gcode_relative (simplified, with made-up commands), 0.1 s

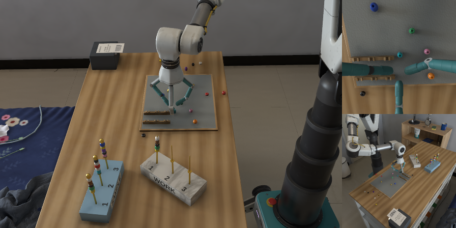R 482 -184 840, -1 0 -100, -79 62 1, 23, tips 0 -18 168, 16 9 167, -15 9 167. Base. Camera 552 836 1729, -4 -75 -66, -100 9 -4

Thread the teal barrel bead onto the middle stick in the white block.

G91 G1 X-0.7 Y-3.9 Z-6.0 A0.0 B0.0 C0.0 S23.5
